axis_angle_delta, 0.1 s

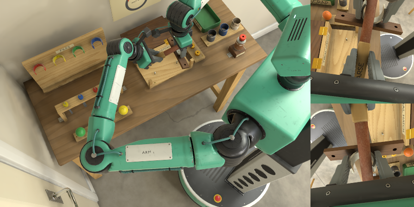R 449 8 273, -6 -5 -100, 91 -41 -3, 47. L 497 88 265, -29 -65 -71, -90 43 -2, 21. Base. Camera 101 572 1261, 25 -30 -92, -76 -65 0

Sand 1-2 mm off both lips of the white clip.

right position: -0.2 -0.1 0.0; rotation: 0.84 0.50 0.18 0.3; gripper: 4.1
left position: -1.3 -3.8 1.3; rotation: 0.04 0.03 1.00 1.9; gripper: 0.0
